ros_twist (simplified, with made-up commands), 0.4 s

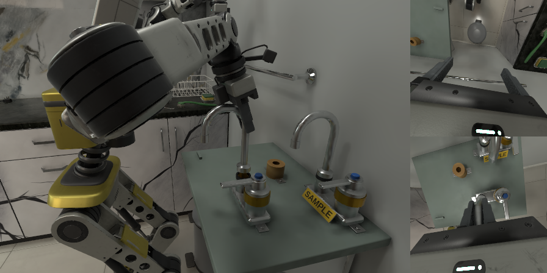R 378 -228 200, 34 3 -94, 10 -100 1, 18. L 406 268 387, 0 0 -100, 0 100 0, 110. Base. Camera 212 -699 379, 13 91 -39, 99 -15 -1

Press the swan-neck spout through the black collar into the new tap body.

right_twist: {linear: {x: 0.000, y: 0.001, z: -0.051}, angular: {x: 0.00, y: 0.00, z: 0.00}}
right_gripper: {position: 0.000}
left_twist: {linear: {x: 0.000, y: 0.000, z: 0.000}, angular: {x: 0.00, y: 0.00, z: 0.00}}
left_gripper: {position: 0.110}
cmd_vel: {linear: {x: 0.000, y: 0.000}, angular: {z: 0.000}}
